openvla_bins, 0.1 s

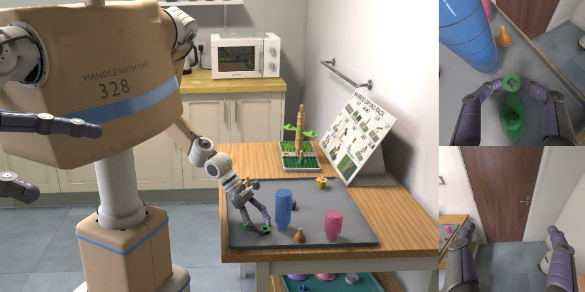R -158 10 390, 96 28 3, -8 38 -92, 126, tips 0 -74 146, 0 74 147. L 137 250 1198, 59 80 -3, -51 34 -79, 31, tips 0 24 147, 0 -24 147. Base. Camera 713, -2 -92 -38

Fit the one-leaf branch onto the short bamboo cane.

128 128 128 128 128 128 255 128 128 128 128 128 128 128 128 128 128 128 128 25 128 122 126 128 136 124 128 128 128
